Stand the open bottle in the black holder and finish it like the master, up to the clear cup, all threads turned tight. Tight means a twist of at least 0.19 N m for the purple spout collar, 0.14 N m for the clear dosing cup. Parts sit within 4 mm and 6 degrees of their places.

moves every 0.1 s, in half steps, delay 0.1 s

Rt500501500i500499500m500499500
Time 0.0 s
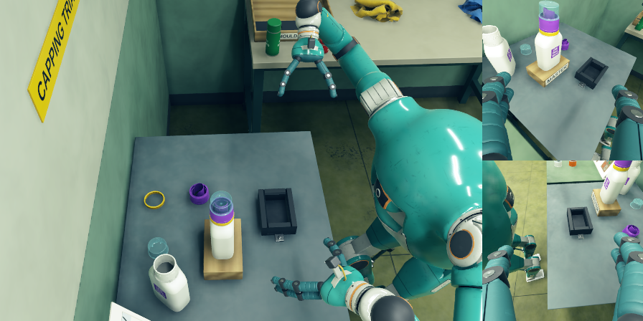C550 R549725504497560420400496500126t500425646i512574647m488574647e592746578 L537732374447548570577493563126t500575645i512426647m488426647e615757307

R497500495496498501500t500509500i500491500m500491500
R490500486489498504500t500512500i500488500m500488500
R476502470478496511500t500511500i500489500m500489500
R461504452467492515500t500508499i500490499m500490499
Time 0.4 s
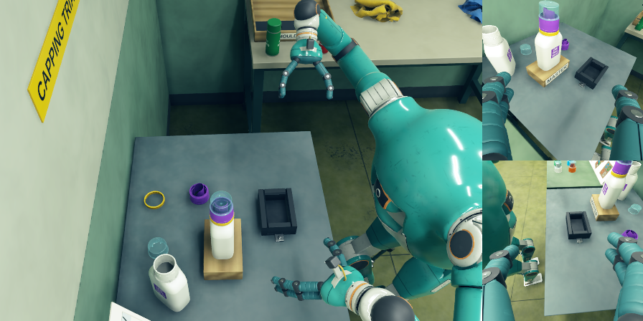C550 R548725502497555417400493499111t500435646i512564647m488564647e592747578 L537732374447548570577493563126t500575645i512426647m488426647e615757307

R447506436461492517500t500507500i500489500m500489500
R438508424459494516500t500506500i500489500m500489500e470538483
R435508420462498513500t500506500i500495500m500495500
R433506417469500507500t500507500i500496500m500496500
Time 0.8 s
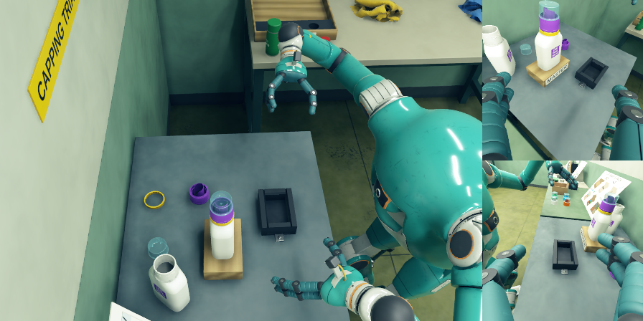C550 R536726486497529404402481497091t500443646i512552647m488552647e586755575 L537732374447548570577493563126t500575645i512426647m488426647e615757307

R434504415475500502500t500508500i500496500m500496500
R434502415480502499500t500499500i500497500m500497500
R434498415487502494500t500507501i500490500m500490500
R434496415492502489500t500502500i500499500m500499500
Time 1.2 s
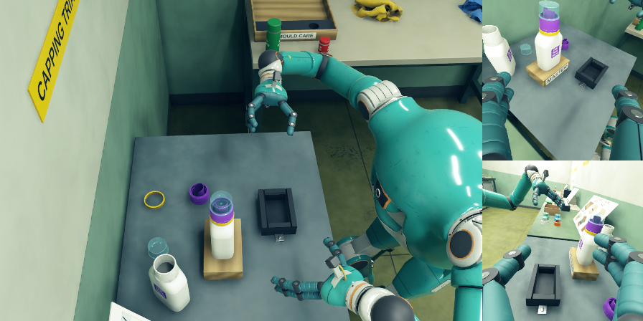C550 R521726467498511401402480500082t500448646i512548647m488548647e573757570 L537732374447548570577493563126t500575645i512426647m488426647e615757307

R435492418498504486500t500501500i500499500m500499500
R439488422504504484500t500501499i500503500m500503500
R444486427509504483500
R447484432511506481500
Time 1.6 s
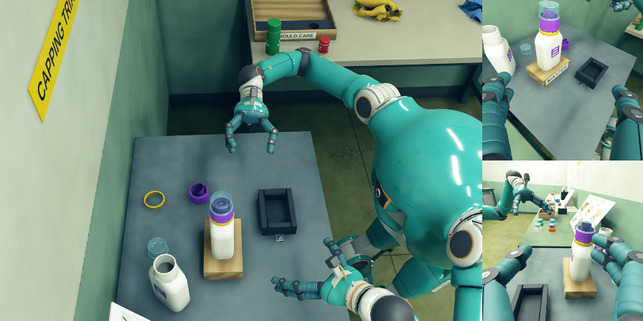C550 R508724449498512401400490501077t500451646i512546647m488546647e554747563 L537732374447549570577493563126t500575645i512426647m488426647e615757307

R449484436513506480500
R449484436517506480500
R448484430523508479500e428464425
R443484421528512478500e426462410
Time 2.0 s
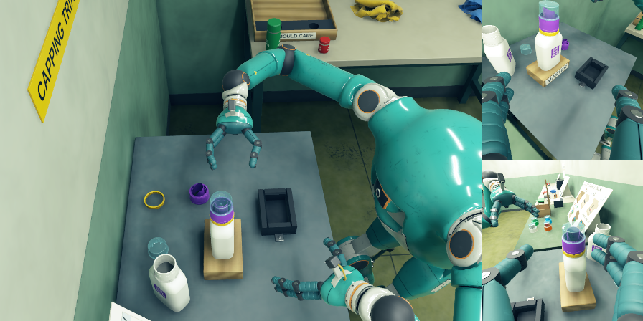C550 R497721434497524403400505504076t500452645i512547647m488547647e538736551 L537732374447549570577493563126t500575645i512426647m488426647e615757307

R440486414532514476500
R438490412538516477500
R438498410541520482500
R439510408544524486500
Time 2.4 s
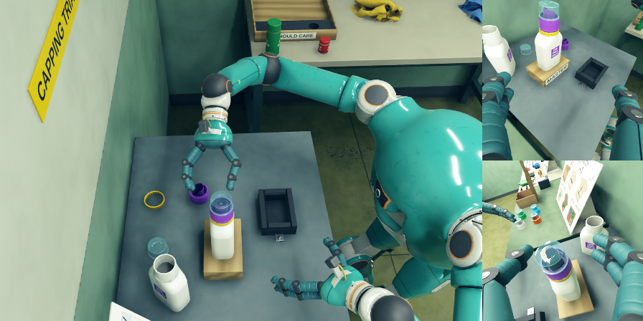C550 R484719414494548413403519517077t500452645i512547647m488547647e523726528 L537732374447548570577493563126t500575645i512426647m488426647e614757307

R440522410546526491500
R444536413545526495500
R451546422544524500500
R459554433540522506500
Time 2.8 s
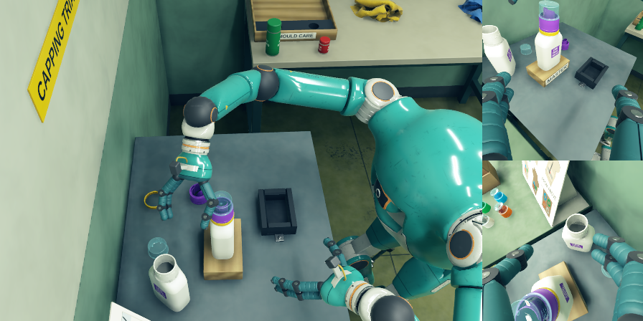C550 R471726395484575436409515540077t500452645i512547647m488547647e517712496 L537732374447549570577493563126t500575645i512426647m488426647e614757307

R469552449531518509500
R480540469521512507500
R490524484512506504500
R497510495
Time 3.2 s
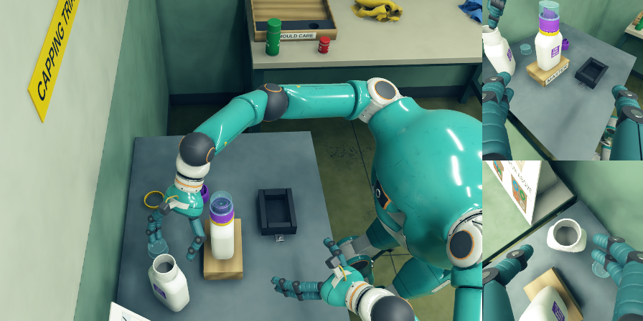C550 R466735386474585455414501551077t500452645i512547647m488547647e521708473 L537732374447548570577493563126t500575645i512426647m488426647e615757307

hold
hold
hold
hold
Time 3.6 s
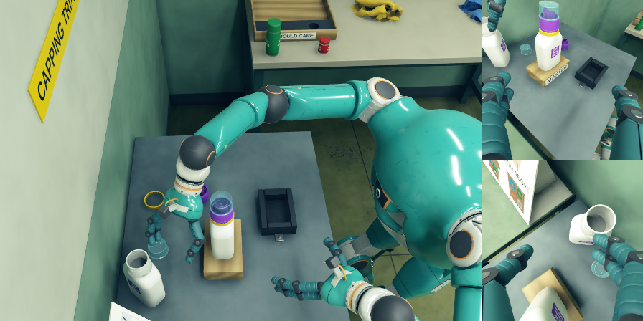C550 R465736386474586456414500551077t500452645i512547647m488547647e522708471 L537732374447548570577493563126t500575645i512426647m488426647e615757307

hold
hold
R492500503500506502500
R481500505499514504500
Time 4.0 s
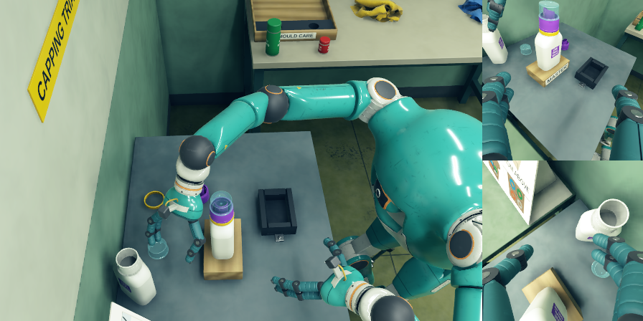C550 R465736386473586456415500552077t500452645i512547647m488547647e522708471 L537732374447548570577493563126t500575645i512426647m488426647e615757307

R464500509495524507500
R450502511491534509500
R441502514488538510500
R444500512488536510500
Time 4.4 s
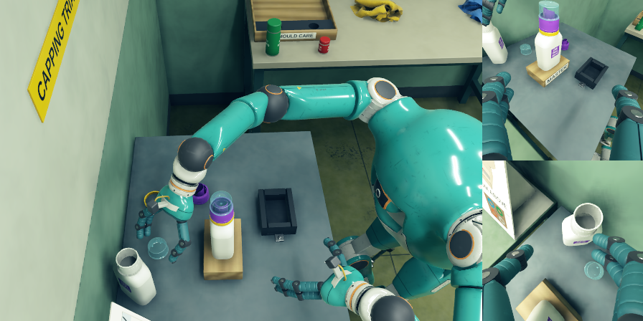C550 R456736388460582459427499569077t500452645i512547647m488547647e521708472 L537732374447548570577493563126t500575645i512426647m488426647e615757307

R458500510491528509500
R475500504493518507500
R490500502
R496500501
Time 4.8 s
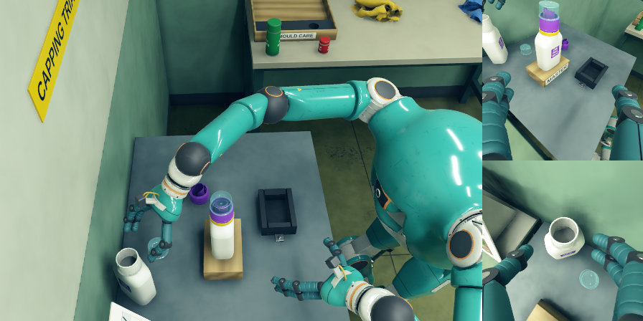C550 R448736390448576462441500581077t500452645i512547647m488547647e521709471 L537732374447548570577493563126t500575645i512426647m488426647e615757307

hold
hold
R496508497t500504500i500496500m500496500
R491516493t500505500
R482526487i500495500m500495500
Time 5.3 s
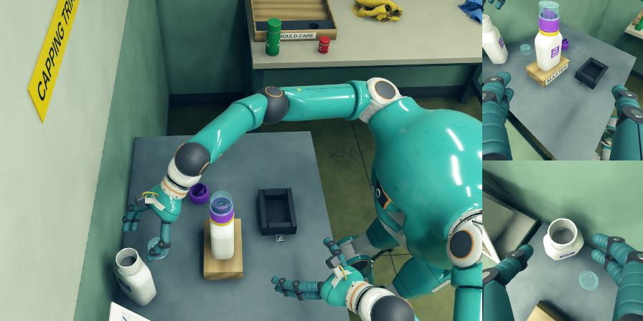C550 R447737390448576462441500581076t500453645i512546647m488546647e521709471 L537732374447548570577493563126t500575645i512426647m488426647e615757307

R474532482t500505500i500495500m500495500
R472534482t500504500i500495500m500495500
R476530484i500498500m500498500
R483520489t500509499i500493499m500493499
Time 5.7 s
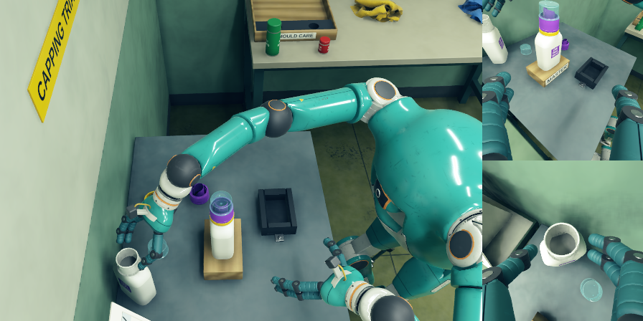C550 R442743387448577462441500581064t500459645i512540647m488540647e524713461 L537732374447548570577493563126t500575645i512426647m488426647e615757307

R491510493500502502500t500503500i500498500m500498500
R494504497t500499500i500499500m500499500
R498502500
hold
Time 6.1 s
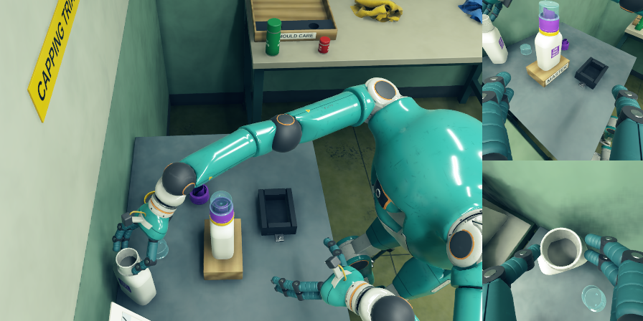C550 R440747385448576462442500581056t500463645i512537647m488537647e529715452 L537732374447548570577493563126t500575645i512426647m488426647e615757307

Rt500499500
hold
R502500498
R505500497
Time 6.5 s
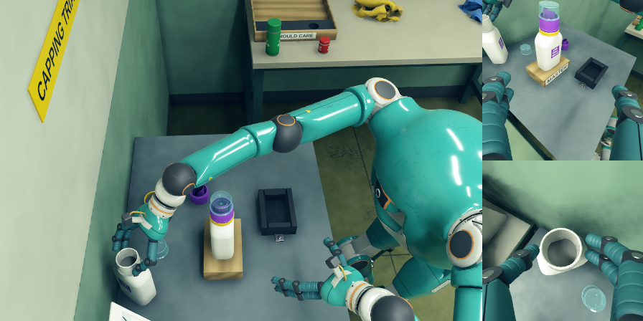C550 R440747385447576462442500581059t500461645i512538647m488538647e529715452 L537732374447548570577493563126t500575645i512426647m488426647e615757307

R505502497
hold
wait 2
Rt500508500i500492500m500492500
Rt500501500i500499500m500499500
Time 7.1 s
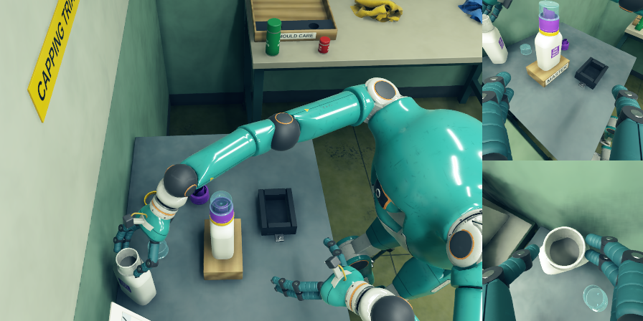C550 R441747384447576463442500581059t500461645i512538647m488538647e528715454 L537732374447548570577493563126t500575645i512426647m488426647e615757307

Rt500506499i500495499m500495499
Rt500505500i500495500m500495500
Rt500505500
Rt500504500i500495500m500495500
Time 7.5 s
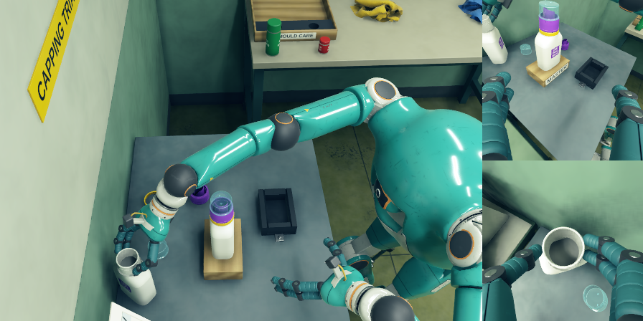C550 R441747384447576463442500581049t500466645i512533646m488533646e528715454 L537732374447548570577493563126t500575645i512426647m488426647e615757307

Rt500502500i500499500m500499500
Rt500507499i500495499m500496499
Rt500512497i500491498m500492498
Rt500514497i500490498m500490498
R502494502t500514497i500489498m500489498
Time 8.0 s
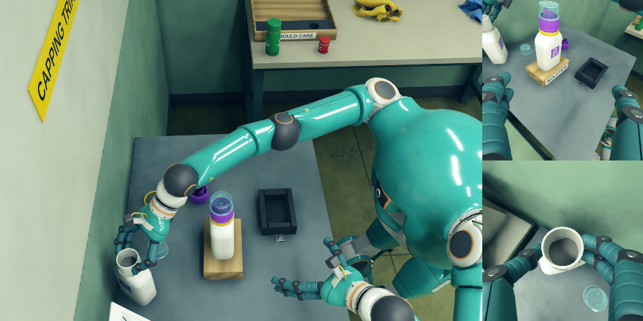C550 R441747384447576463442500581044t500469645i512531647m488530646e528715454 L537732374447548570577493563126t500575645i512426647m488426647e615757307

R503488505
R508474511i500488498
R517454525500502498500
R526444544505504497500
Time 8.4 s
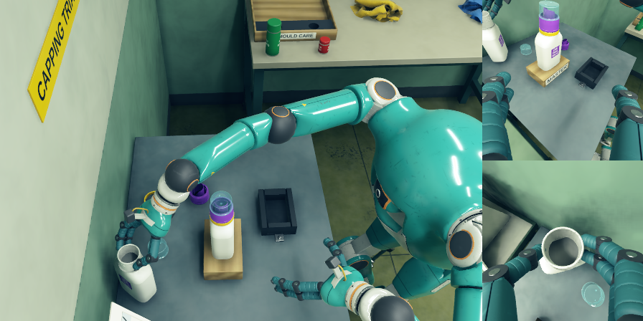C550 R442743386447576463442500581043t500469645i512531647m488530647e526714458 L537732374447548570577493563126t500575645i512426647m488426647e615757307

R537446564511506494500
R545456581513510492500
R545464592509514493500
R548474598507516493500
